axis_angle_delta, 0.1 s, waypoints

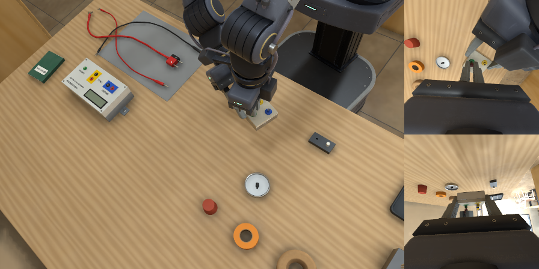R 541 189 886, 13 74 -66, -99 17 0, 60. L 560 206 917, 0 -1 -100, -95 -31 0, 7. Camera 800 460 1519, -18 -43 -89, -73 66 -17

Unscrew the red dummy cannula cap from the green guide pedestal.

right position: 0.0 0.1 0.2; rotation: -0.83 -0.54 0.12 0.4; gripper: 5.0
left position: 0.0 0.0 0.0; rotation: 0.00 0.00 1.00 26.8; gripper: 0.0
